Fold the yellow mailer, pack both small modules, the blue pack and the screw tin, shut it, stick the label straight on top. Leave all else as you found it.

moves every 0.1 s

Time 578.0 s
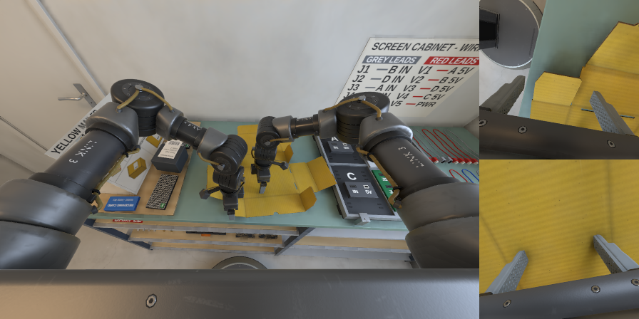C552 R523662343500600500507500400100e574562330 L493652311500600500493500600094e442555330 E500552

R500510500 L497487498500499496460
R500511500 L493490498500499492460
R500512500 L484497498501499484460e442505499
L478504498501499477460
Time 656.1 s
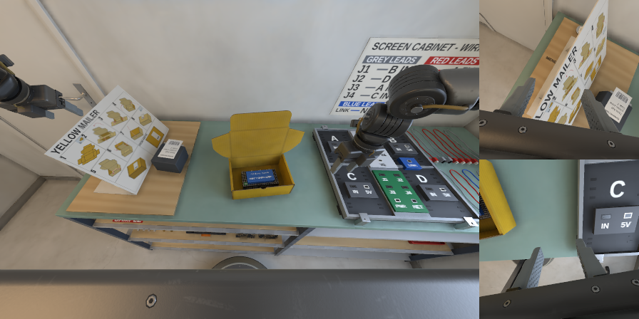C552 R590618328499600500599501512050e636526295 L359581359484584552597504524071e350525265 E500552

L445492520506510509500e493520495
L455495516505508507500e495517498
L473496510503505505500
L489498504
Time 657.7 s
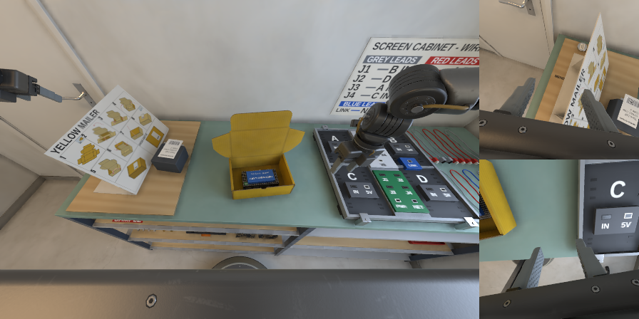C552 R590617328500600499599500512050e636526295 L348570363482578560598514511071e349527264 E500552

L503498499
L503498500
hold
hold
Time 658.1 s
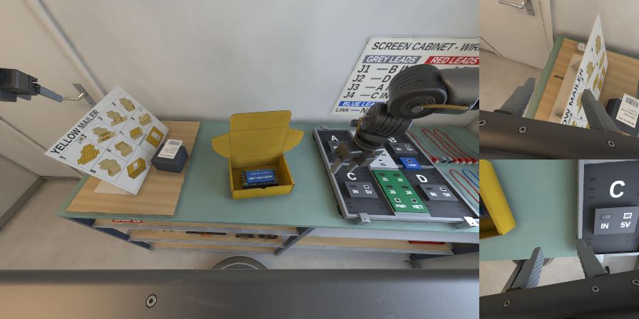C552 R589617328499600500599501512050e635526295 L349569363482578560598514511071e349527264 E500552

hold
hold
L500499498 B500500499
L500500499 B500500495
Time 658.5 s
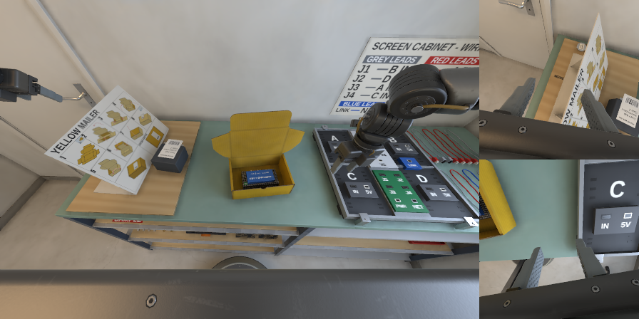C552 R590617328500600500599501512050e635526295 L348569363482578560598514511071e349527264 E500552

B500500488
B500500479
B500500471
L502499501 B500500463
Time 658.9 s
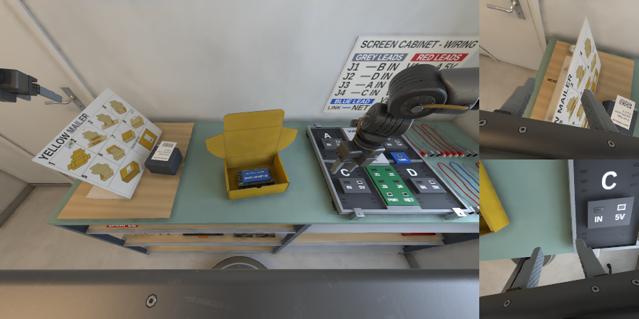C552 R590617328500600500599500512050e636526295 L348569363482578560598514511071e349527264 E500552

R502500499 B500500455
L502499501 B500500447
B500500441
B500500435
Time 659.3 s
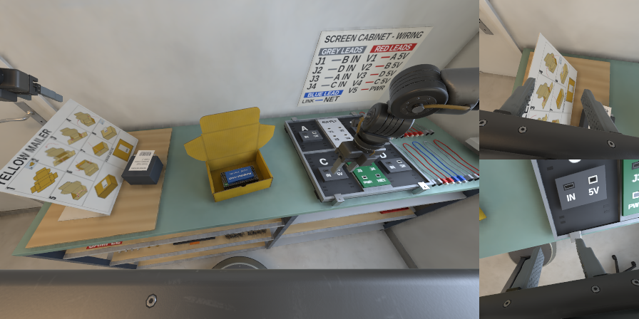C552 R590617328500600500599500512050e636526295 L349569364482578560598514511071e349527264 E500552

B500500430
L501499500 B500500426
R501500499 B500500422
B500500419
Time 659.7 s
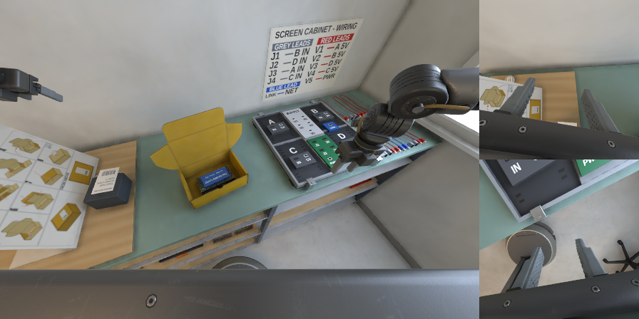C552 R590617328500600499599501512050e636526294 L349569364482578560598514511071e349527264 E500552

L501500500 B500500416
B500500415
B500500414
B500500416
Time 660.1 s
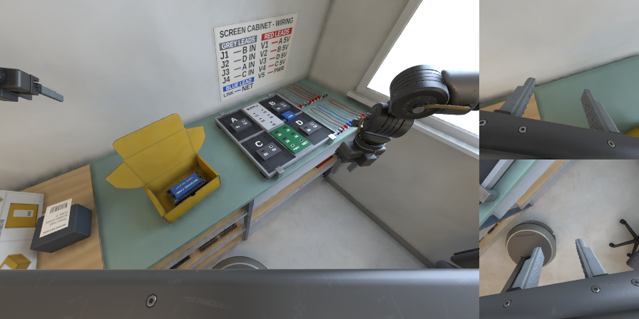C552 R590617328499600499599501512050e636526294 L349569364482578560598514511071e349527265 E500552

B500500418
B500500419
B500500423
B499500427
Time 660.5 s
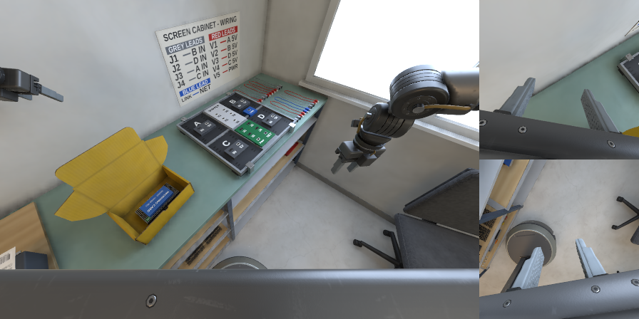C552 R590617328499600500599501512050e636526294 L349569364482578560598514511071e349527265 E500552

R500500500 B499500432
L500499498 B500500438
B501500445
L499500499 B500500451
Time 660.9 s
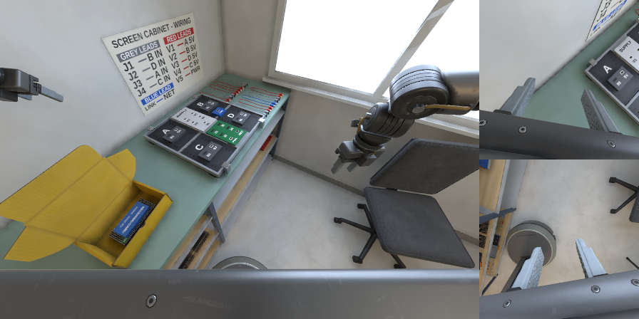C552 R590617328499600500599501512050e637526292 L349569364482578560598514511071e350527268 E500552

R499500501 B500500459
L498500499 B500500466
B500500474
L499500499 B500500483
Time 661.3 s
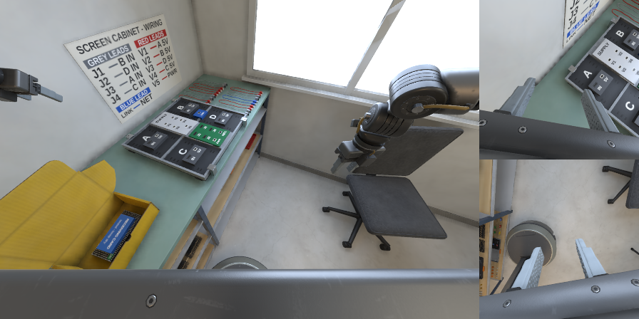C552 R590618328499600500599501512050e635526295 L349569363482578560598514511071e349527264 E500552

R498499500 L499500498 B500500492
hold
B500500499
R500500500 L499500500 B500500498
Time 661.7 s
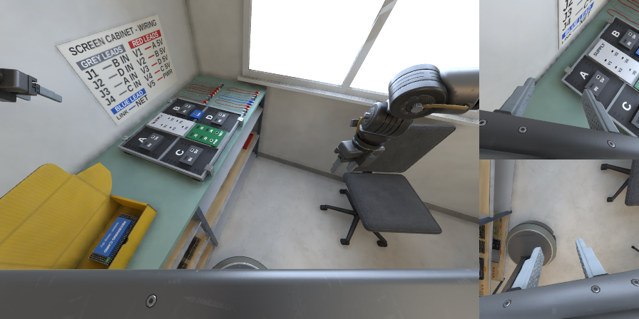C552 R589617328500600500599501512050e636526295 L349569363482578560598514511071e349527264 E500552

B500500495
B500500493
B500500492
B500500491
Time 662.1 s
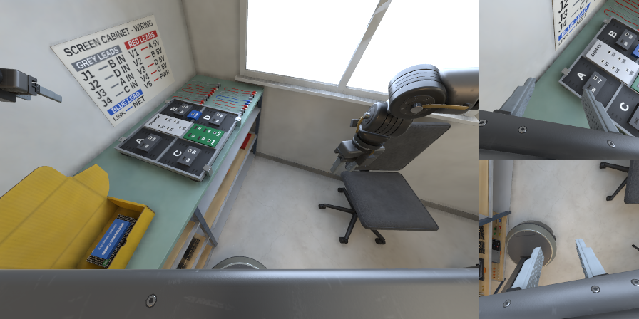C552 R589617328500600499599501512050e635526295 L348569363482578560598514511071e349527264 E500552

B500500490
B500500488
B500500487
B500500486
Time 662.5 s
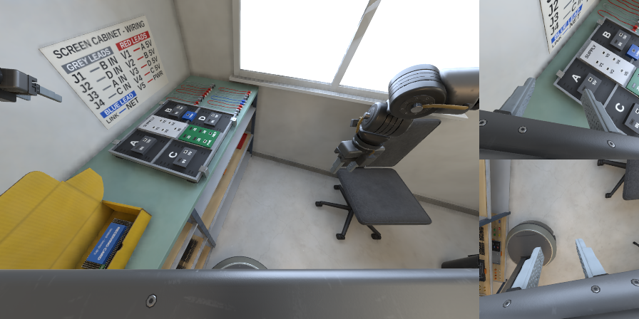C552 R590617328500600500599500512050e636526294 L348569363482578560598514511071e349527265 E500552

B500500485
B500500483
B500500483
B500500483
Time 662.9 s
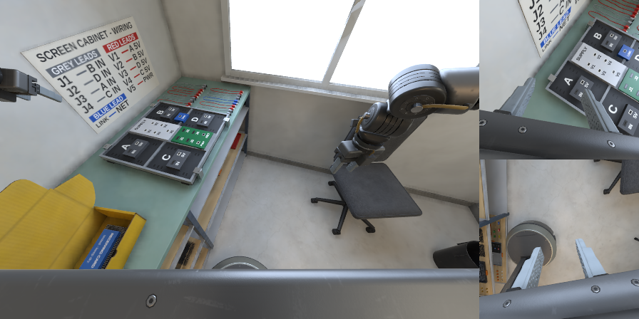C552 R589617328500600500599501512050e635526295 L348569363482578560598514511071e349527264 E500552

B500500483
B500500482
B500500481
B500500482
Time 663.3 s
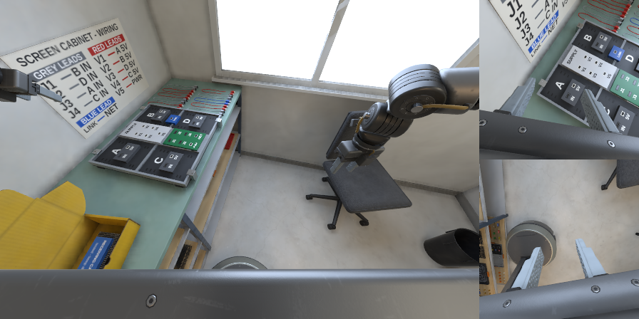C552 R589617328500600500599501512050e636526294 L348569363482578560598514511071e349527265 E500552

B500500482
B500500482
B500500482
B500500483
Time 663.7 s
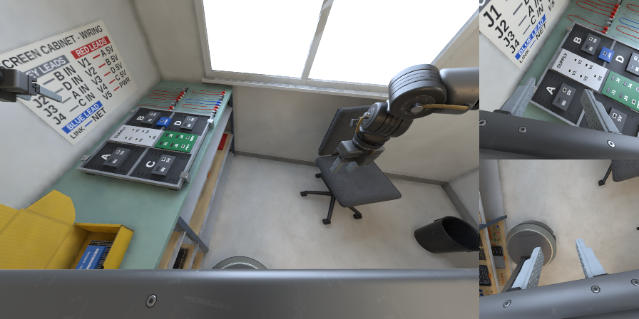C552 R589617328500600500599501512050e636526294 L348569363482578560598514511071e349527265 E500552

B500500484
B500500485
B500500486
B500500487
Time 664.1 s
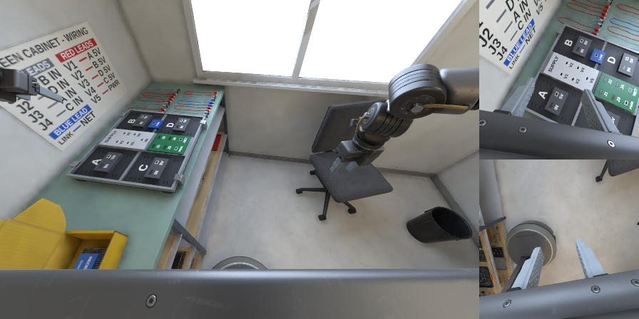C552 R589617328499600500599501512050e636526294 L348569363482578560598514511071e349527265 E500552

B500500487
B500500488
B500500490
B500500492
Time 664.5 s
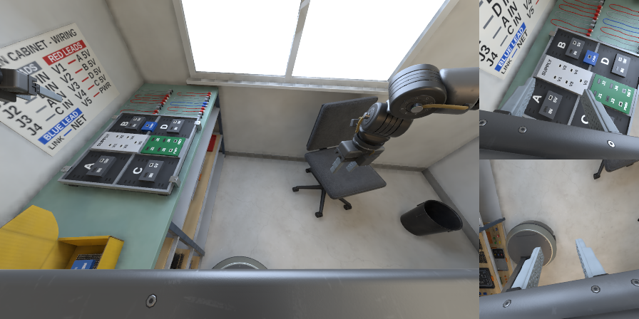C552 R589617328500600500599501512050e636526294 L348569363482578560598514511071e349527265 E500552

B500500493
B500500494
B500500496
hold
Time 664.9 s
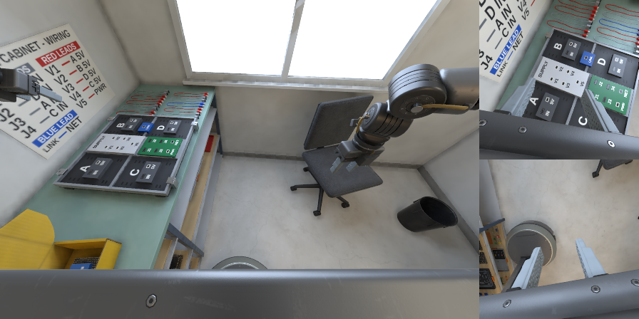C552 R589617328500600500599501512050e635526295 L348569363482578560598514511071e349527264 E500552

hold
hold
hold
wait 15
B500500496
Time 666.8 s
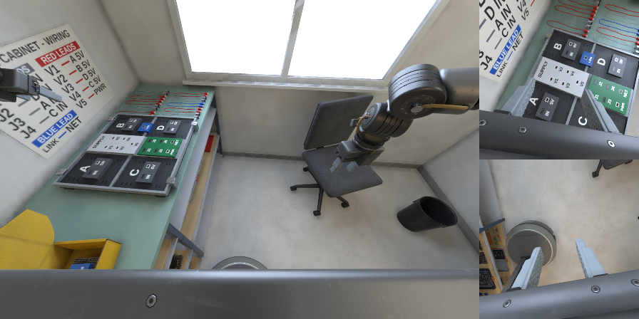C552 R589617328500600500599501512050e635526295 L348569363482578560598514511071e349527264 E500552

B500500490
B500500482
B501500473
R501500499 L502499500 B501500465
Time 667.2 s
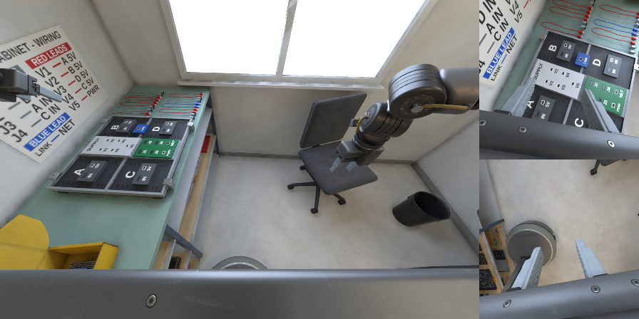C552 R590617328500600499599500512050e636526294 L348569363482578560598514511071e349527265 E500552

L502499501 B502500457
B503500448
R501500500 L501500501 B504500440
B504501433
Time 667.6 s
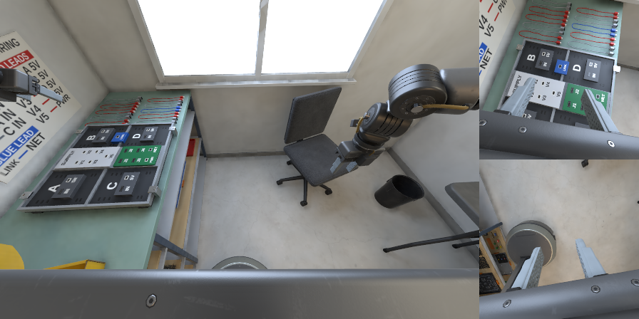C552 R590617328500600500599500512050e638526292 L349569363482578560598514511071e351527270 E500552

B500501436
B497501434
B496501431
R500498496 B497500428
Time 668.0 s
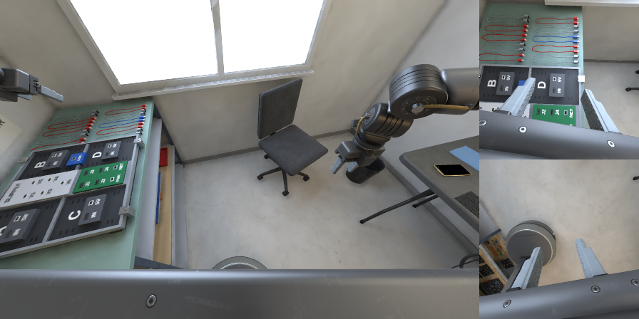C552 R590618328499600499599501512050e637526290 L349569363482578560598514511071e350527267 E500552

R500499498 L500499499 B498500423
B499500419
B500500416
B500500415
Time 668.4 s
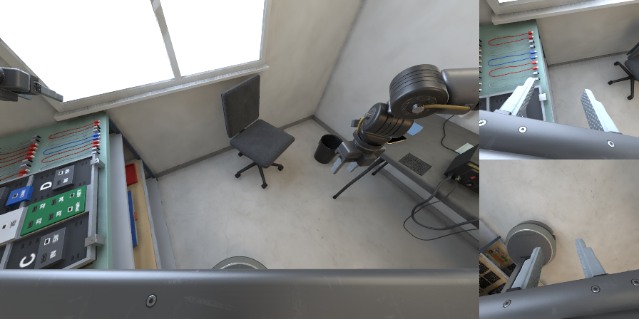C552 R590617328500600499599501512050e636526294 L349569364482578560598514511071e349527264 E500552

B500500414
B500500412
B501500412
R500500500 B501500413
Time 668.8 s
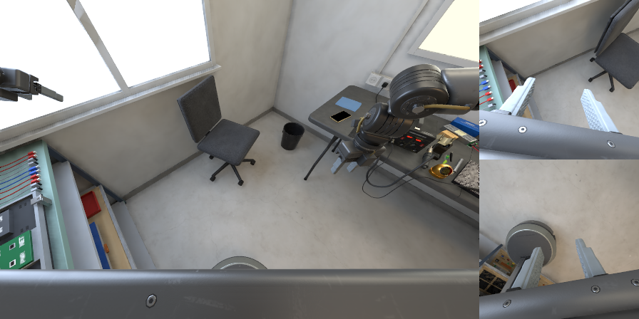C552 R590617328499600500599501512050e636526295 L349569364482578560598514511071e349527265 E500552

B500500416
B500500415
B500500418
B500500420
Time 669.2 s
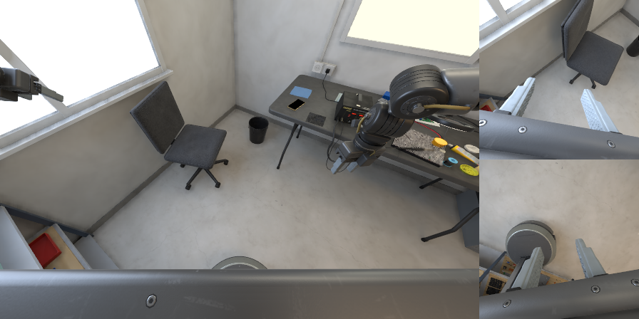C552 R590617328499600499599501512050e636526294 L349569364482578560598514511071e349527265 E500552

B500500424
B501501427
B501501433
B500501437
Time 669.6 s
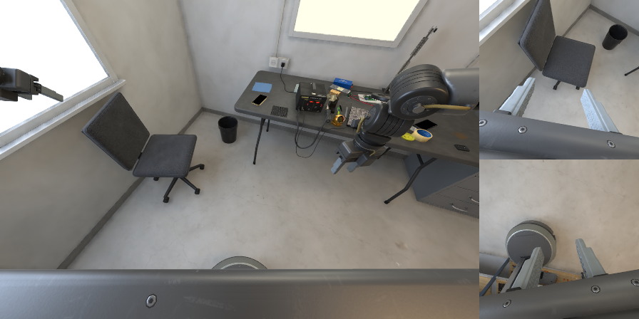C552 R590617328499600500599501512050e636526294 L349569364482578560598514511071e349527265 E500552

L499500499 B500501441
B500501448
R499500500 B500501454
L499500499 B500501460
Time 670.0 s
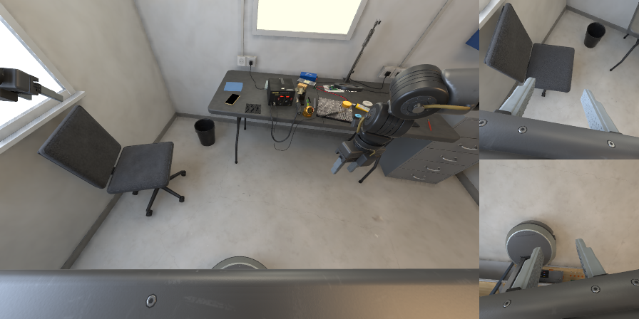C552 R590617328499600500599501512050e636526295 L349569364482578560598514511071e349527265 E500552

B501501466
L499500499 B501501472
L499500499 B500501479
B500501486
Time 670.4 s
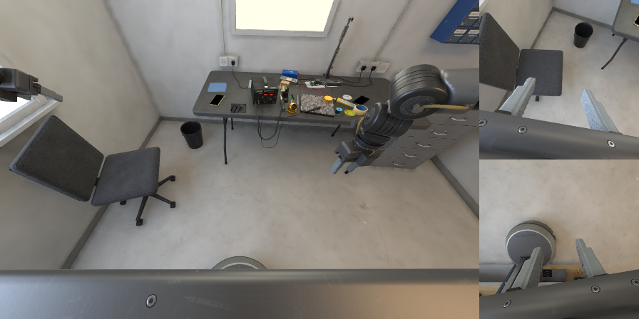C552 R590618328499600499599501512050e636526294 L349569363482578560598514511071e349527264 E500552

R499499500 L498500498
L498500499 B500501499
B497501500
L500500500 B495501500
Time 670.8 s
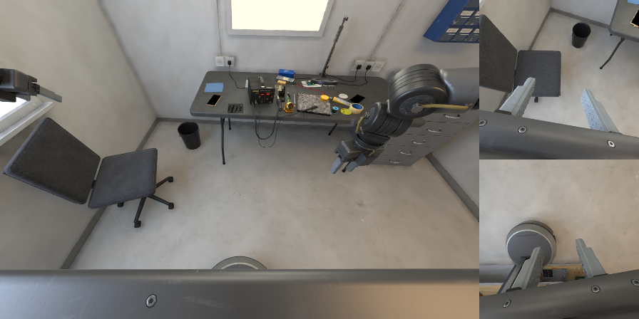C552 R590617328500600499599500512050e636526295 L348569363482578560598514511071e349527264 E500552

B493501502
B492501503
B490501503
B490501503
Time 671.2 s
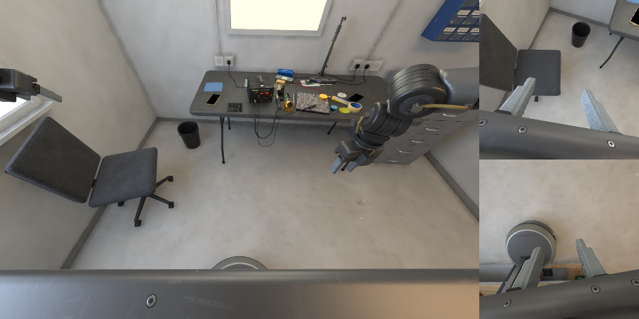C552 R589617328499600500599501512050e635526294 L348569363482578560598514511071e349527264 E500552

B491501503
B493501503
B495501502
hold
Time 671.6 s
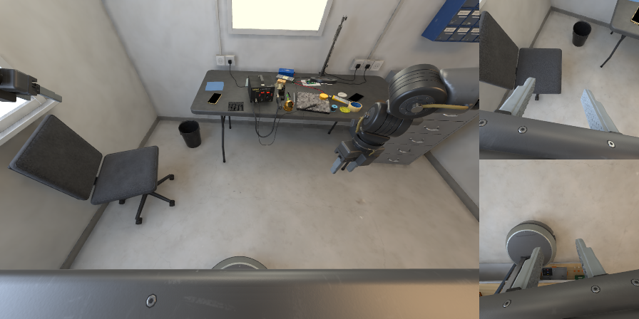C552 R589617328500600500599501512050e636526295 L348569363482578560598514511071e349527264 E500552

hold
hold
hold
hold
